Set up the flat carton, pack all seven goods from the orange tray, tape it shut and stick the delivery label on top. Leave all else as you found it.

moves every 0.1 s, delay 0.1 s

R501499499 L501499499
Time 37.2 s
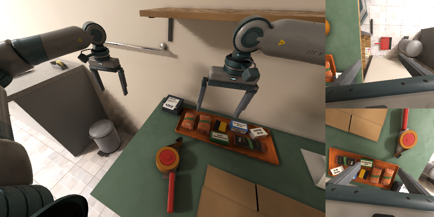C543 R551583333499600500403499526128e626524294 L433592379500600499403500526128e369537324 E515542

E490503
E464509
E431518
E401525
E387529
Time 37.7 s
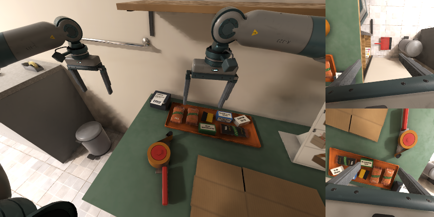C545 R538582339499600500401500514128e617523309 L415591371500600499401500514128e359536309 E508544

E392527
E416521
hold
hold
hold
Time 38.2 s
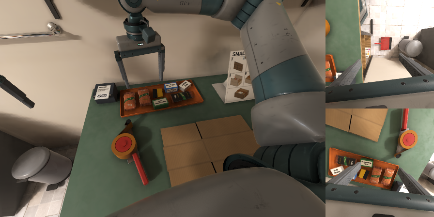C552 R480580346500600499406500465128e563521358 L357588314500600499406500465128e337534233 E480552

hold
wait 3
L501498499
R501496499e499498500 L501495499e500497502
R501491499e499493500 L501490499e500492502
R501485499e499487501 L502485499e500486503
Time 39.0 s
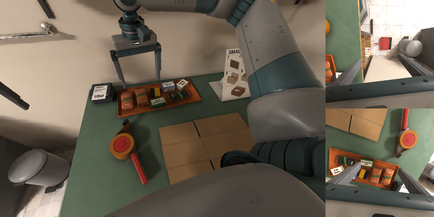C552 R476579345500600499407500462128e560521359 L354588311500600499407500462128e337534228 E478552

R502480499e499482501 L502479499e500480503
R502475499e500477501 L502474499e500475503
R502469499e500473500 L501468499e501471503
R502465499e499471499 L501465499e501470503
R501467499e499472499 L501466499e501472504
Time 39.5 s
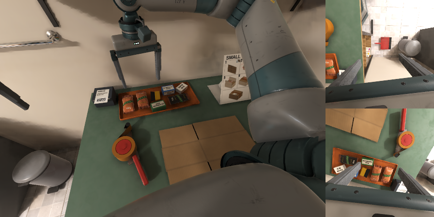C552 R477579345500600499407499462128e560522359 L354588310500600499407500462128e337534228 E478552

R501471499e499475500 L502471499e501474504
R501474500e499477501 L502474500e500476504
R501472500e499475501 L502472500e500474503
R502471500e499473501 L502470500e500472503
R502469499e499471500 L502468499e500470503
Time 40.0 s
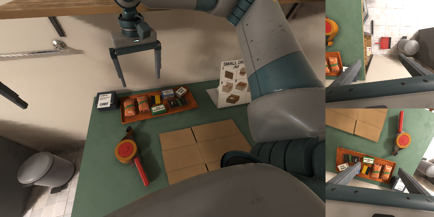C552 R476578345500600499407499462128e560521359 L355586311501600499407500462128e338534228 E478552

R502471499e499472500 L502470499e500471503
R502472499e499473501 L501471499e500472502
R501472499e499473501 L501471499e500472503
R501470499e499472501 L501470499e500470503
R501467499e499470500 L502467499e501469503
